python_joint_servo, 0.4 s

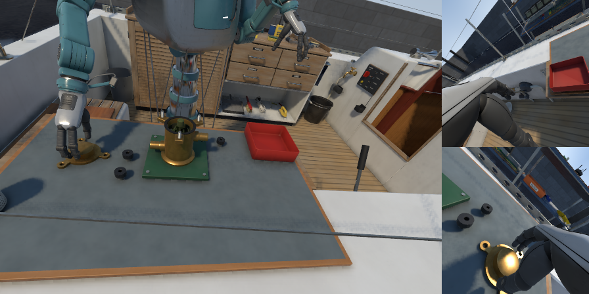R joints -36 21 28 101 12 -41 36, 202 -539 49, -1 -1 -100, 70 -71 0, 67, tips 16 6 124, 24 88 126, 6 88 125. L joints 6 7 -15 143 -4 -107 15, 369 179 285, 0 0 -100, -100 0 0, 96, tips 15 12 123, 21 -106 124, 4 -106 125. Torso joints 375. Base. Camera 720 -654 464, -43 65 -63, 73 66 19
right.servo_j([-0.631, 0.364, 0.490, 1.771, 0.217, -0.711, 0.627])
right.gripper.move(0.067)
right.move_thumb(0.016, 0.006, 0.124)
right.move_index(0.024, 0.088, 0.126)
right.move_middle(0.006, 0.088, 0.125)
left.servo_j([0.112, 0.116, -0.267, 2.490, -0.063, -1.870, 0.266])
left.gripper.move(0.096)
left.move_thumb(0.015, 0.012, 0.123)
left.move_index(0.021, -0.106, 0.124)
left.move_middle(0.004, -0.106, 0.125)
torso.move(0.375)
base.move(0.000, 0.000, 0.000)

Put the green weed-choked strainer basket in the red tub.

right.servo_j([-0.774, 0.500, 0.512, 2.026, 0.376, -0.798, 0.560])
right.gripper.move(0.063)
right.move_thumb(0.016, 0.008, 0.124)
right.move_index(0.024, 0.086, 0.126)
right.move_middle(0.006, 0.085, 0.125)
left.servo_j([0.112, 0.116, -0.266, 2.489, -0.062, -1.869, 0.265])
